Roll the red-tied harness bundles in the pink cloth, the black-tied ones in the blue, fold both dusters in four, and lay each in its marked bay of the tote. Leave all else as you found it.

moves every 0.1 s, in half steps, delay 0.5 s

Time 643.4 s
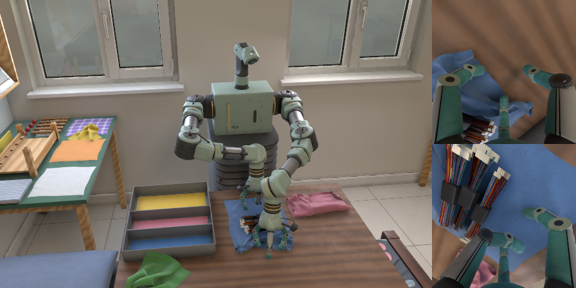C528 R538738557503598480488520597064t500525609i541523646m459523647e469663559 L543738498496598479482478404075t500545647i539477646m461477646e583664568

hold
R498500504 Li499500500
R495500503
R492500505 Lm497498500
R487500506
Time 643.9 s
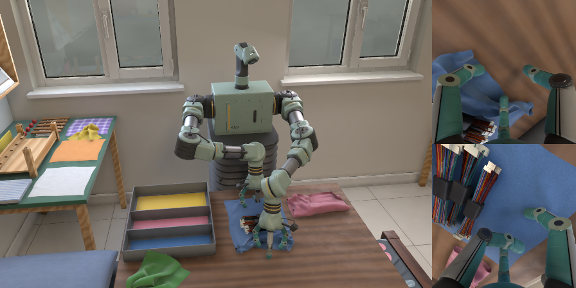C528 R537738560503598480488520597064t500525609i541523646m459523646e469663559 L543738498496598479482478404075t500545647i540477646m461477647e583664569

R487500509
R488500510
R491500513
R493500514
R495500518 Li500501501
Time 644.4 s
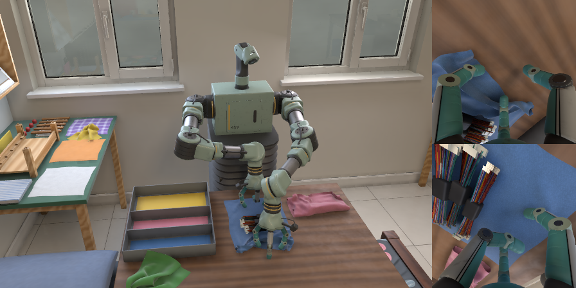C528 R537738560503598480488520597064t500525609i541523646m458523646e469663559 L543738498496598479482478404075t500545647i539477646m460477647e583664569

R496500519 Lm498498501
R497500521
R498500523 Li501500500m499498501
R496500524
R497500525
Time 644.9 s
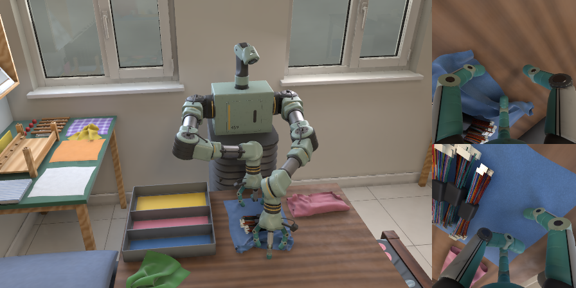C528 R535738562503598480488520597063t500525609i541523646m458523646e467663559 L543738498496598479482478404075t500545647i539477647m460477646e583664569

R497500528 Lm499499500
R498500530
R496500531 Lm499499500
R496500531 Li499500500
R495500529
